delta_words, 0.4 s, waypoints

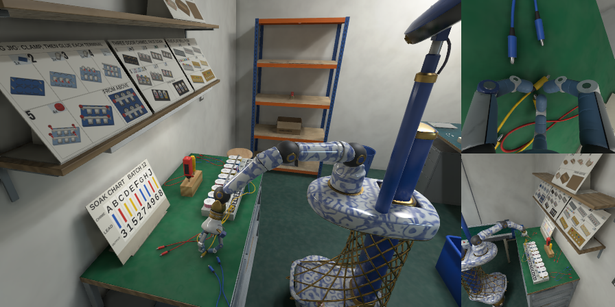R -110 826 753, -29 86 -42, -96 -28 8, 18, tips 0 -18 133, 15 9 133, -10 12 130. Base. Camera 837, 0 43 90, 100 0 0

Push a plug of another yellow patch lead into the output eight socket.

R right 2 up 14 near 2 tipnear 1 tipright 1 open 8t500500499i500500500m482494507 B500500500
